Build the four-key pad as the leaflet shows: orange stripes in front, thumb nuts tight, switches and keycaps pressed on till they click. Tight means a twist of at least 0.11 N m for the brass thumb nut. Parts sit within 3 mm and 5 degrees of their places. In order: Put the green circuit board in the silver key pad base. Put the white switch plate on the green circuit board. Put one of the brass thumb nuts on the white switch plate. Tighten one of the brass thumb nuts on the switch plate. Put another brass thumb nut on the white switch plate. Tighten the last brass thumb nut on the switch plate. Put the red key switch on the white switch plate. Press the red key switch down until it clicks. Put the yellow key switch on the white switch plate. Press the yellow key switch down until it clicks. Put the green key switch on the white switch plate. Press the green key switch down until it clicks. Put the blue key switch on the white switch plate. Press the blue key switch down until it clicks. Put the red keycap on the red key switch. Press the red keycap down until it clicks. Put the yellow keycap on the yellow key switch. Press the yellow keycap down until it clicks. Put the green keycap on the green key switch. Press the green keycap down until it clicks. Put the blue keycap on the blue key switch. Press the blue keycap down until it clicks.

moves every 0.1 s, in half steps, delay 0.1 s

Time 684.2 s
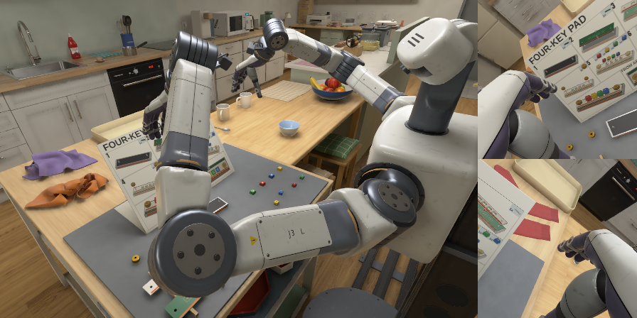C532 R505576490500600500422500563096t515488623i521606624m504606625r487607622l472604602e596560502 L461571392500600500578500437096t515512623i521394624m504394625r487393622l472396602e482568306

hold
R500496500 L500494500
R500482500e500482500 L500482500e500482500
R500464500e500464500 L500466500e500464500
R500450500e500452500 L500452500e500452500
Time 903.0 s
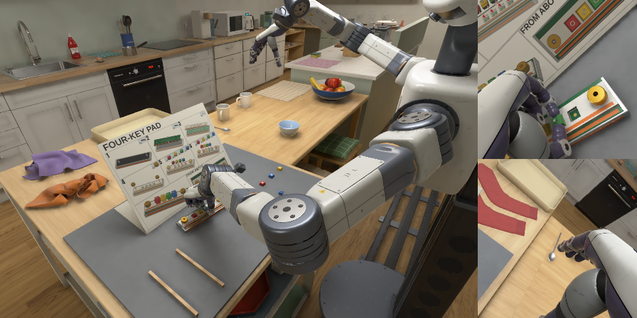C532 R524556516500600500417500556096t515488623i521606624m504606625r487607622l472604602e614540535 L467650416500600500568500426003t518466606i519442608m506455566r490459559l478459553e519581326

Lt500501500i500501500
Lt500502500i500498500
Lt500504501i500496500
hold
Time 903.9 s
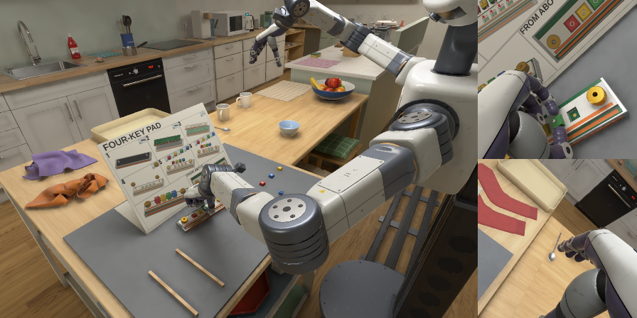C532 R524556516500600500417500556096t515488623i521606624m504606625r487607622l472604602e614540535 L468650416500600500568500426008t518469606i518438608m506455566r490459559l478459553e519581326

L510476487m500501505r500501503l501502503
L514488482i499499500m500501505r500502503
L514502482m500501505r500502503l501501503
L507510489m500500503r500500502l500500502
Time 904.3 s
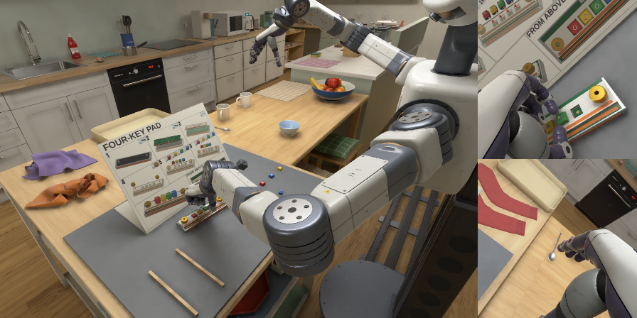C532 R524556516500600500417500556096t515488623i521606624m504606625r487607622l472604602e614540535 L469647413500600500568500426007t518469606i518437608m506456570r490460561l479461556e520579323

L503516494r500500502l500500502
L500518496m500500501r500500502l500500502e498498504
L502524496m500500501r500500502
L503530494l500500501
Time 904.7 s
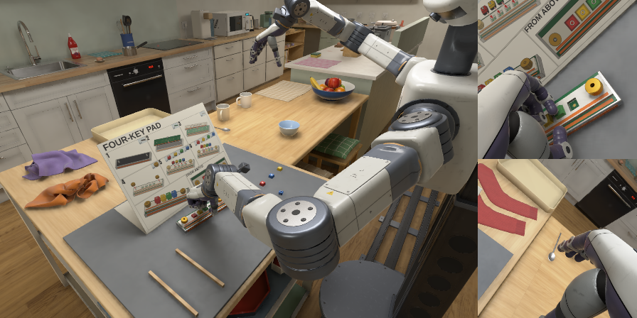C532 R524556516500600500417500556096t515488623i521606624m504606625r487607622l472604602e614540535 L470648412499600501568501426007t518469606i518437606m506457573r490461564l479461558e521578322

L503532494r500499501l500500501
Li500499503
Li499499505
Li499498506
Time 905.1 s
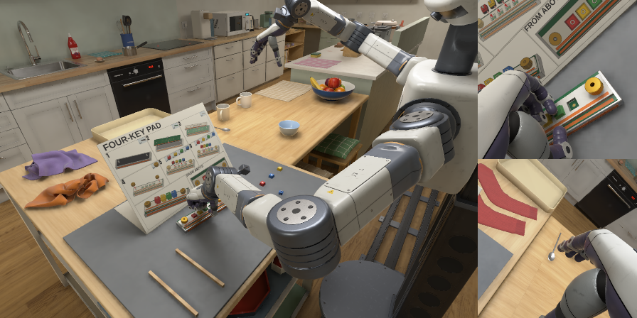C532 R524556516500600500417500556096t515488623i521606624m504606625r487607622l472604602e614540535 L470649412498600502568503427006t518469606i518438605m506457574r490460566l479461560e521578322

hold
L507524493i499497507
L507506495
L512488497t499505501i498491507
L537472510496494498500i498491504
L567462526498488498500i499492501
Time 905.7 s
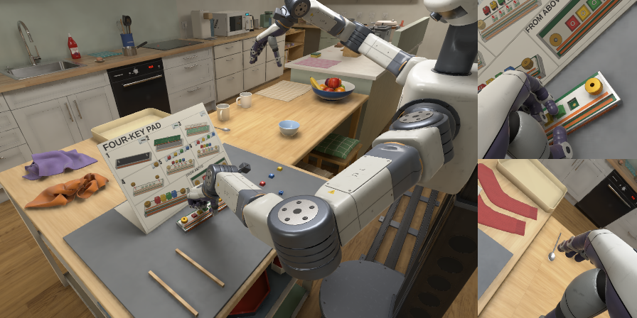C532 R524556516500600500417500556096t515488623i521606624m504606625r487607622l472604602e614540535 L471647412499600501568501427009t518470606i517435610m506457574r490460566l479461560e521578321

L592470537500484500500t500502500i500499497
L606486543500482500500i501503496
L608498545500482500500
L608502545498482500500e477524540
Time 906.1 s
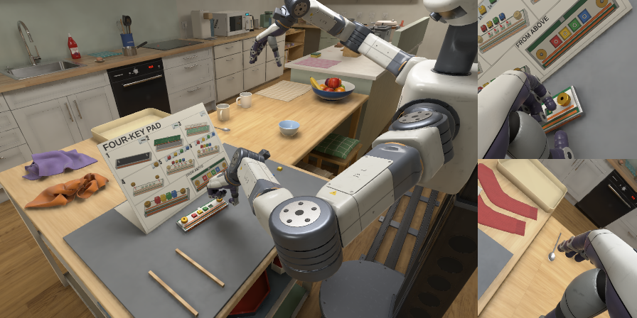C532 R524556516500600500417500556096t515488623i521606624m504606625r487607622l472604602e614540535 L488642418499600500575501434016t517475607i517430609m506457574r490460566l479461560e521578321

L610502545498482498500e472528553
L610500545500482498500
L610502545500482500500
L610502545500482500500
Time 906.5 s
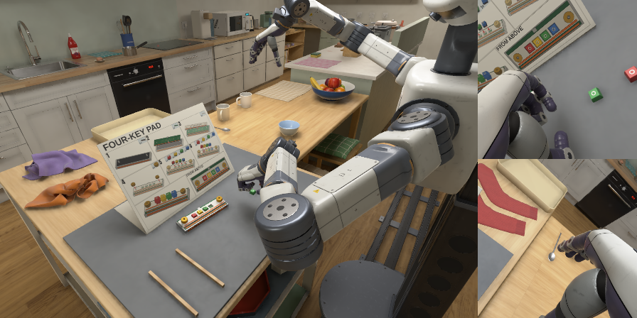C532 R524556516500600500417500556096t515488623i521606624m504606625r487607622l472604602e614540535 L510642427500600500583500444016t517475607i517432608m506457574r490460566l479461560e517584331

L600510542498484500500
L587520534498486500500e489556597
L558532523
L527536511500496500500
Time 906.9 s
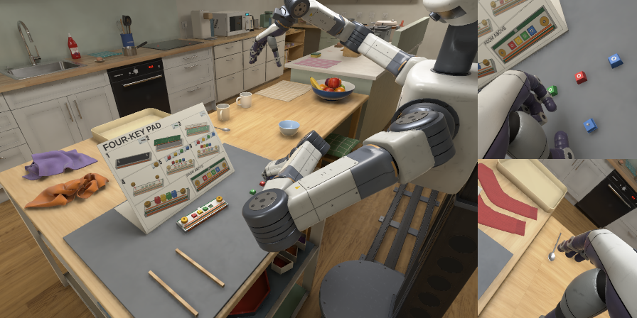C532 R524556516500600500417500556096t515488623i521606624m504606625r487607622l472604602e614540535 L531644435499600500589501454016t517475607i517432608m506457574r490460566l479461560e513596350

L508526503
hold
hold
hold
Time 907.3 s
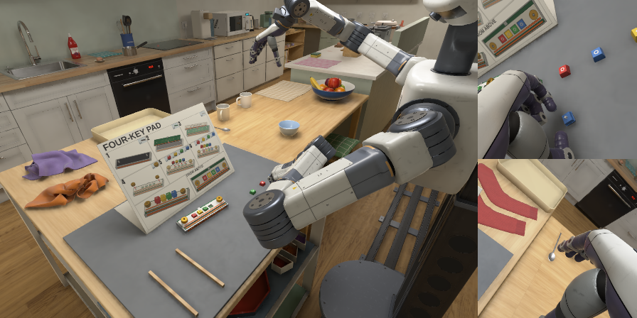C532 R524556516500600500417500556096t515488623i521606624m504606625r487607622l472604602e614540535 L534648436499600500590501456016t517475607i517432608m506457574r490460566l479461560e514600354

L493512505
L488526513500500498500
L491534511
L496530504
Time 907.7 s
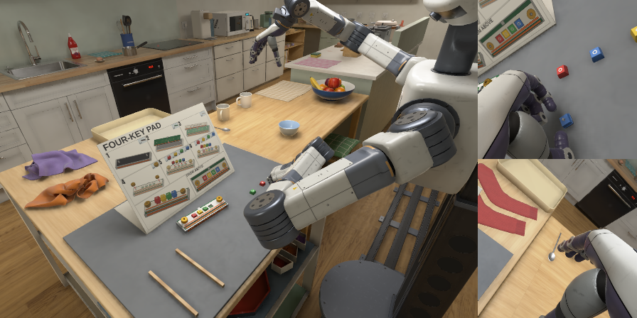C532 R524556516500600500417500556096t515488623i521606624m504606625r487607622l472604602e614540535 L533651438500600500590500456016t517475607i517432608m506457574r490460566l479461560e514601354

L500518500
hold
hold
Lt501496500i501505500
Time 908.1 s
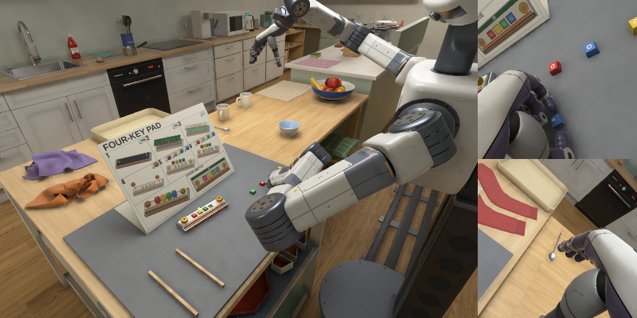C532 R524556516500600500417500556096t515488623i521606624m504606625r487607622l472604602e614540535 L533655438500600500590500456016t517475607i517432608m506457574r490460566l479461560e515603354

hold
Lt500496500i500505500
Lt500497500i500505500
Li501505500
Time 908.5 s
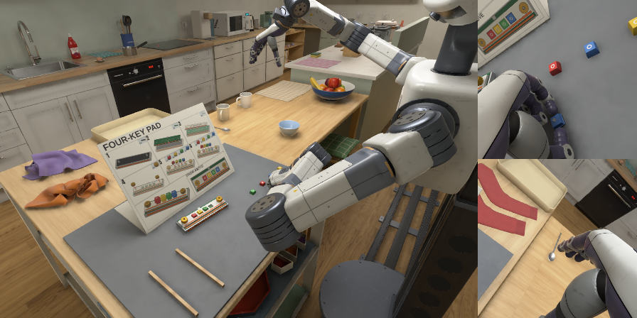C532 R524556516500600500417500556096t515488623i521606624m504606625r487607622l472604602e614540535 L533655438500600500590500456009t518471607i518437608m506457574r490460566l479461560e515603354

Lt500498500i501505500
Lt500497500i501505500
Lt500497500i500505500
Lt500500499i500501499
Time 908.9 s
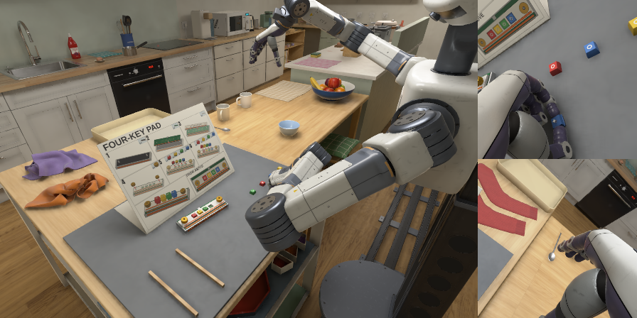C532 R524556516500600500417500556096t515488623i521606624m504606625r487607622l472604602e614540535 L533655438500600500590500456004t518468607i519442609m506457574r490460566l479461560e515603354

Lt500498498i500503498m500500498r500499498l500499498
Lm500500497r500500497l501500497
Lt501496498i501504498m500500497l501500497
Lm500500497r500500497l501500498
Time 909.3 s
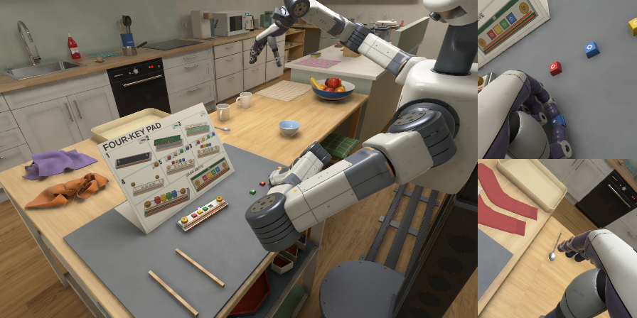C532 R524556516500600500417500556096t515488623i521606624m504606625r487607622l472604602e614540535 L533655438500600500590500456003t518468606i518442608m507457572r490460564l479461557e515603354

L498502500t500498499m500500497r500500497l500500498
Lm500500497
Lm500500497r500499498l500499498
L500492500
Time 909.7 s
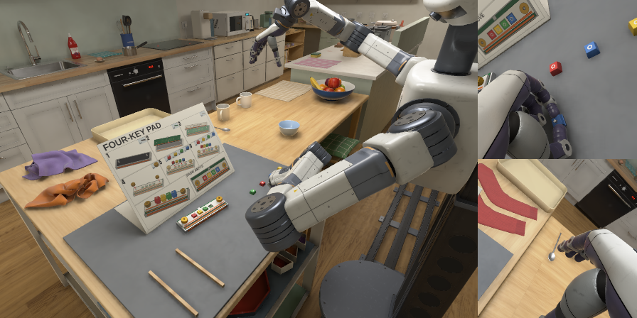C532 R524556516500600500417500556096t515488623i521606624m504606625r487607622l472604602e614540535 L533655438500600500590500456002t518467606i519442608m507456568r490460561l479461555e515603354

L498472500
L486452496500502500500e487468494
L463440488500506500500
L436448480500512500500
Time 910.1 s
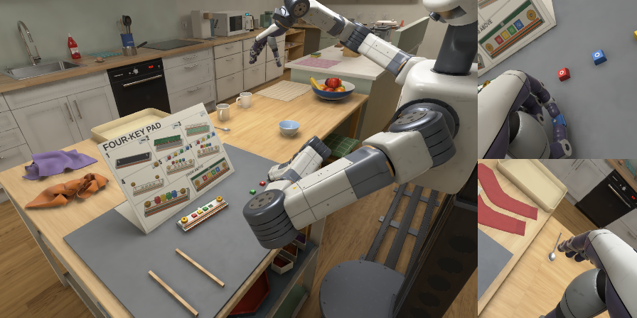C532 R524556516500600500417500556096t515488623i521606624m504606625r487607622l472604602e614540535 L531648438500600500589500455002t518467607i519442608m507456567r490459560l479460554e513600353

L413470472500516500500
L397488468500518500500
L393496465500518500500
L393500465500518500500
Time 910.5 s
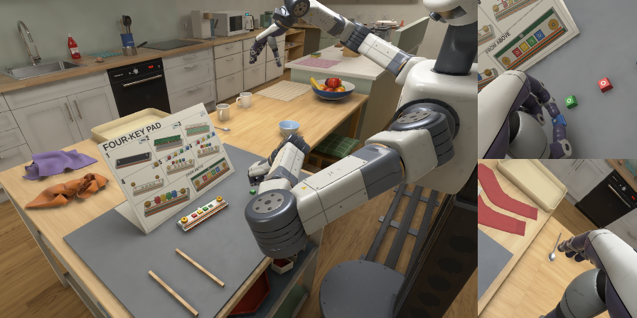C532 R524556516500600500417500556096t515488623i521606624m504606625r487607622l472604602e614540535 L513642432500600500584500445002t518467606i519442608m507456567r490459560l479460554e514589339

L393500465500518500500
L391500465502518500500
L393500465502518500500e511472471
L397502468502518502500e506476483
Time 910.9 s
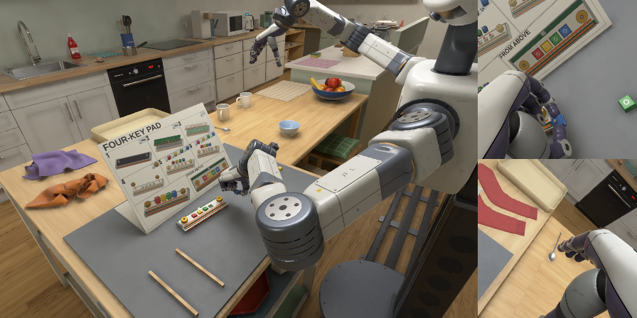C532 R524556516500600500417500556096t515488623i521606624m504606625r487607622l472604602e614540535 L491643425501600500576499435002t518467606i519442608m507456567r490459560l479460554e517582328

L405502471500516502500
L426508475500512500500
L451516484500508500500
L475516491
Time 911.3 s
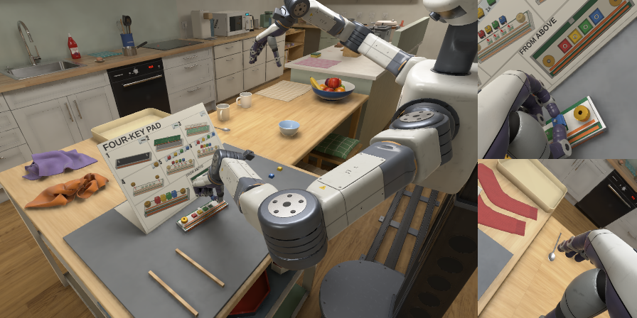C532 R524556516500600500417500556096t515488623i521606624m504606625r487607622l472604602e614540535 L473644420501600500569499427002t518467606i519442608m507456567r490459560l479460554e518578326

L490510497
hold
hold
hold
L502510500
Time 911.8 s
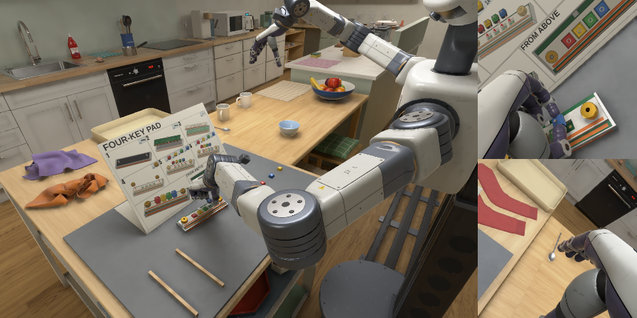C532 R524556516500600500417500556096t515488623i521606624m504606625r487607622l472604602e614540535 L471645419500600500568500427002t518467606i519442608m507456567r490459560l479460554e518579326

L504520500500502500500
L502522500
L500516500
L500510502
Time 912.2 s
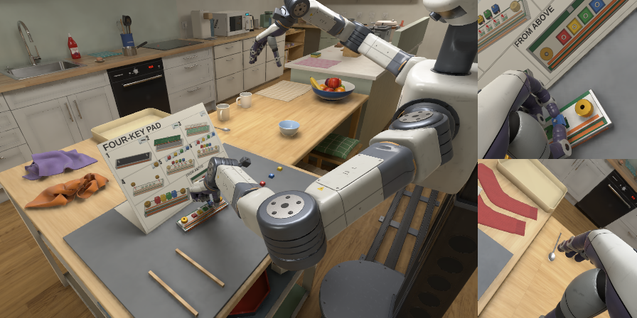C532 R524556516500600500417500556096t515488623i521606624m504606625r487607622l472604602e614540535 L471648419500600500567500426002t518467606i519442608m507456567r490459560l479460554e518580327

L500508500
L500506500
hold
hold
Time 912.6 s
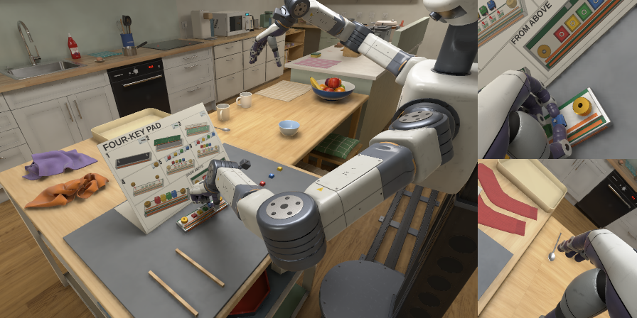C532 R524556516500600500417500556096t515488623i521606624m504606625r487607622l472604602e614540535 L471650419500600500567500426002t518467606i519442608m507456567r490459560l479460554e518580327

hold
hold
Lt499499500i500502499
Lt500501500i500501500
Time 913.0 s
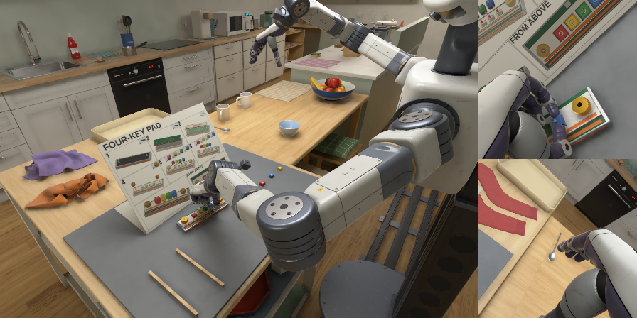C532 R524556516500600500417500556096t515488623i521606624m504606625r487607622l472604602e614540535 L471650419500600500568500426002t518467606i519442608m507456567r490459560l479460554e518581327

Lt500502500i500498500
Lt501504500i500496500
Lt500503500
Lt500501500
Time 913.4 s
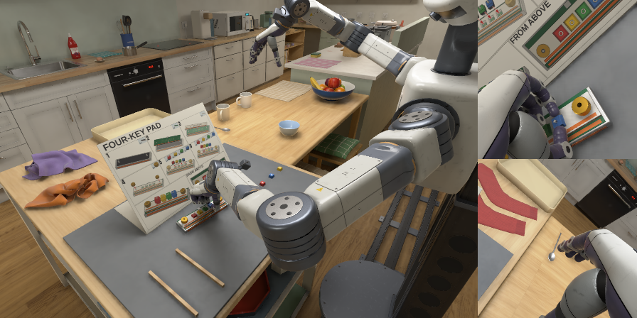C532 R524556516500600500417500556096t515488623i521606624m504606625r487607622l472604602e614540535 L471650419500600500567500426007t518470607i519440608m507456567r490459560l479460554e518581327

Lt500499500
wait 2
L500498500
L502490498
L507478493i500498500m500500501r500500501l500500501
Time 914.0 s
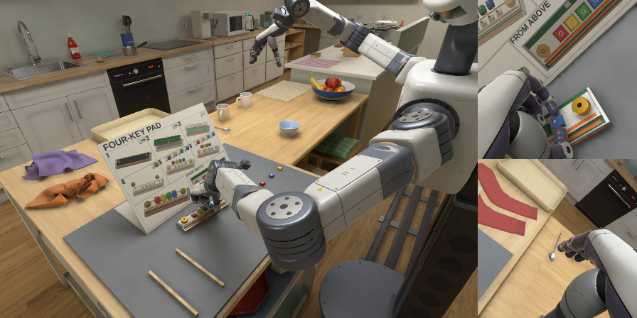C532 R524556516500600500417500556096t515488623i521606624m504606625r487607622l472604602e614540535 L471650419500600500567500426007t518469607i519438608m507456567r490459560l479460554e518581327

L512476487i499498500m500500504r500500502l500500502
L514488482m500500506
L514502482t499500500r500500502
L508512487m500500504r499500502l500500502
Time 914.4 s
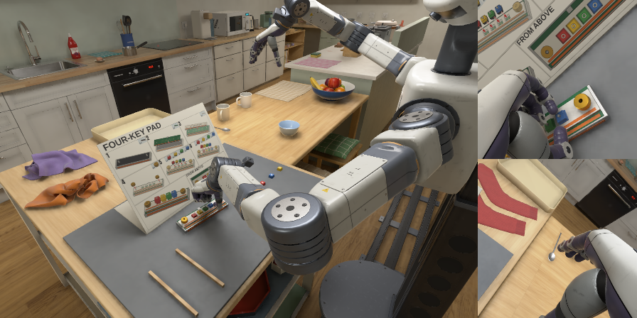C532 R524556516500600500417500556096t515488623i521606624m504606625r487607622l472604602e614540535 L474647417500600500568500426008t518469607i518436608m507457571r491459562l479460556e519579324

L503516494
L500518498i500501500r500500502
L502524496r500500502l500500501
L502530496
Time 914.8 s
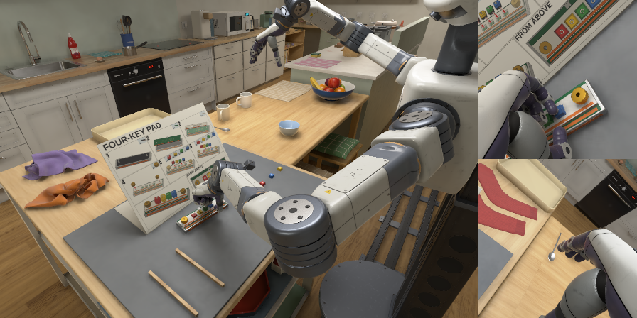C532 R524556516500600500417500556096t515488623i521606624m504606625r487607622l472604602e614540535 L474648416499600501567501426007t517470607i518437606m507457574r490459564l478460558e520579323

L503532494r500500502
L505530495i499499503r500501501l500501501
Li499498505
hold
Li499497506l501500501
L507524495
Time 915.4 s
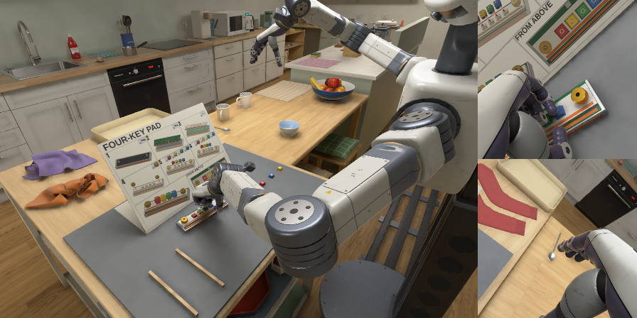C532 R524556516500600500417500556096t515488623i521606624m504606625r487607622l472604602e614540535 L474649416498600502568503426007t517469607i518438605m507457574r490460566l478461559e520579323

L507506495i498496507
L512486499t500506500i498490506
L532472520496498498500t500506501i498490505
L555462547498494500500t500504500i499491501
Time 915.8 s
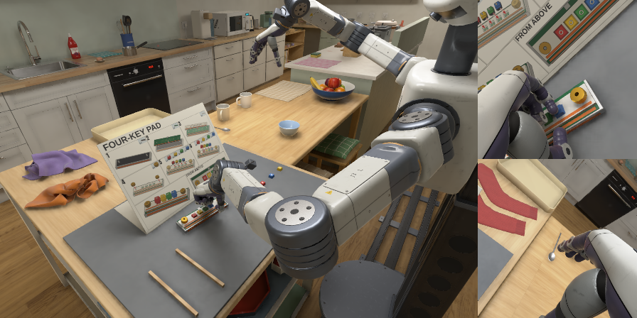C532 R524557516500600500417500556096t515488623i521606624m504606625r487607622l472604602e614540535 L476647416500600500568500426013t517472607i517432611m507457574r490460566l479461560e521579322

L575470565500494500500i501500497e480504532
L586488572500492500500i501503496e475514543
L590500573498492500500i501504497e471524557
L590502575498492500500e470532567
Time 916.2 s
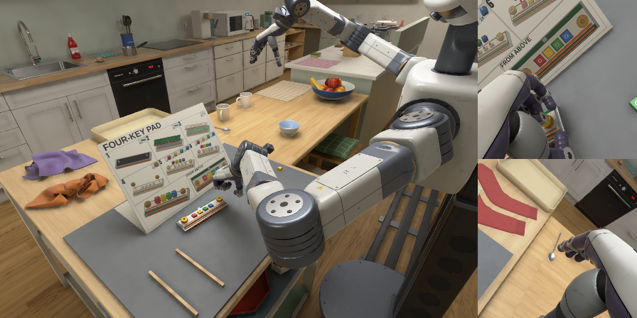C532 R524556516500600500417500556096t515488623i521606624m504606625r487607622l472604602e614540535 L491642429500600500571500430016t517475607i517430608m507457574r490460566l479461560e517580328

L590500577500492500500e471534579
L590502575500492500500e474536588
L584508570500494500500
L574518559500494500500
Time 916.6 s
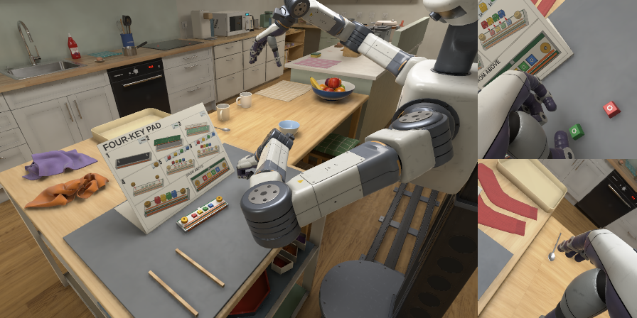C532 R524556516500600500417500556096t515488623i521606624m504606625r487607622l472604602e614540535 L510642444499600500575500434015t517474607i517431608m507457574r490460566l479461560e512587343

L548530538
L522536519
L505526505
hold
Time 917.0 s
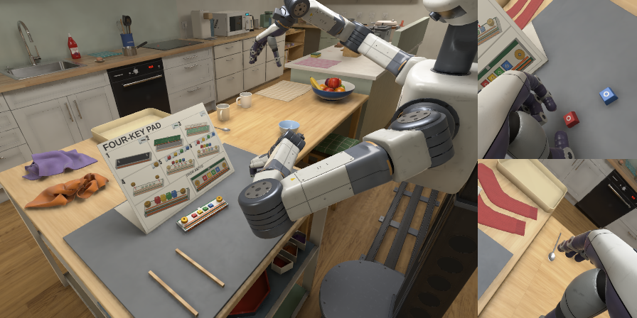C532 R524556516500600500417500556096t515488623i521606624m504606625r487607622l472604602e614540535 L518648451500600500577500436015t517474607i517431608m507457574r490460566l479461560e511594355

L500502500
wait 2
L495512507
L492526515
L494534513
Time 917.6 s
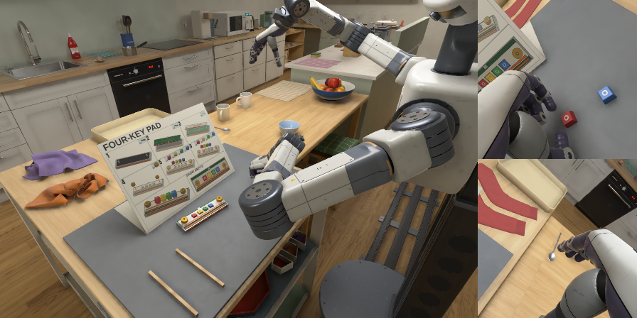C532 R524556516500600500417500556096t515488623i521606624m504606625r487607622l472604602e614540535 L518649451500600500577500436015t517474607i517431608m507457574r490460566l479461560e511595356

L497532506
L500520502e500502502
hold
hold
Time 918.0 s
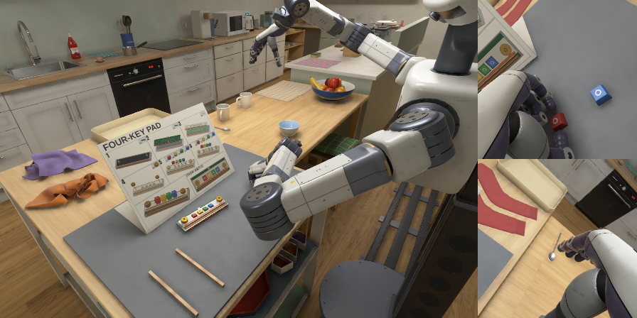C532 R524556516500600500417500556096t515488623i521606624m504606625r487607622l472604602e614540535 L517655453500600500577500436015t517474607i517431608m507457574r490460566l479461560e512598357

Lt500497500i500505500
hold
Lt500497500i500505500
Lt500497500i501505500
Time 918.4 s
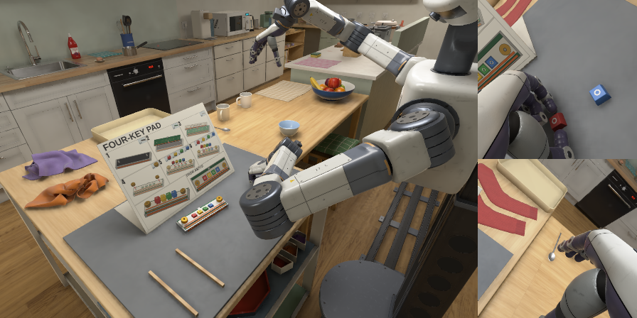C532 R524556516500600500417500556096t515488623i521606624m504606625r487607622l472604602e614540535 L517655453500600500577500436012t517473607i517435608m507457574r490460566l479461560e512597357

Li501505500
Lt500497500i501505500
Lt500497500i500505500
Lt500501499i500501499
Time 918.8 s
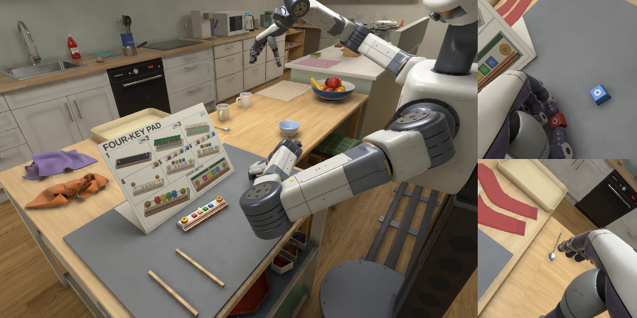C532 R524556516500600500417500556096t515488623i521606624m504606625r487607622l472604602e614540535 L517655453500600500577500436006t517470607i518440608m507457574r490460566l479461560e512597357

Lt500499498i500503498m500500498r500500499l500500499
Lt501497497i501503497m500500497r500500497l500500497
Li501504498m500500497
Lm500500497r500500497
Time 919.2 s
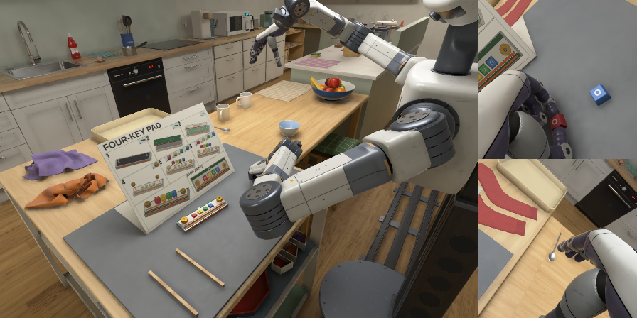C532 R524556516500600500417500556096t515488623i521606624m504606625r487607622l472604602e614540535 L517655453500600500577500436006t517470606i518441608m507457572r490460565l479460559e512597357

Lt500497499m500500497r500500497l501499498
Lm500500497l501499498
Lm500500497r500500497l500499498
hold
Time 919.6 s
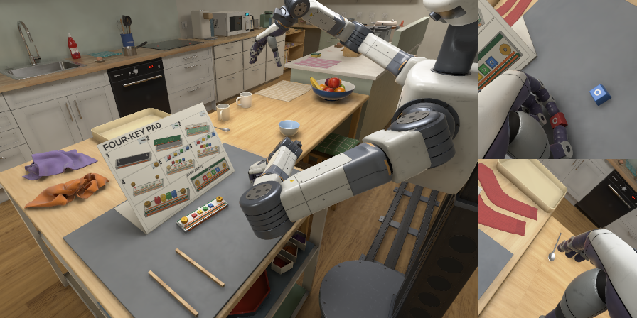C532 R524556516500600500417500556096t515488623i521606624m504606625r487607622l472604602e614540535 L517655453500600500577500436005t518468607i518440608m507457569r490460561l479460555e512597357

L500490500t499498498m500500497r500499498l500500498
L498470500
L491450493
L476438479m500499499r500499499l500499499
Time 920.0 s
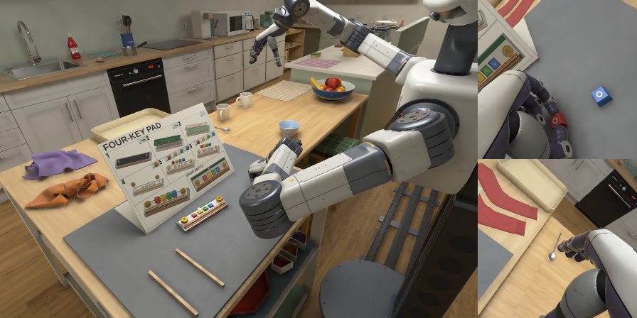C532 R524556516500600500417500556096t515488623i521606624m504606625r487607622l472604602e614540535 L517653453500600500577500436005t518468607i518440608m507457565r490459559l479459553e511596357

L454444462500502498500
L432464448500504498500
L417484436500506500500
L411496431500506500500e517458421
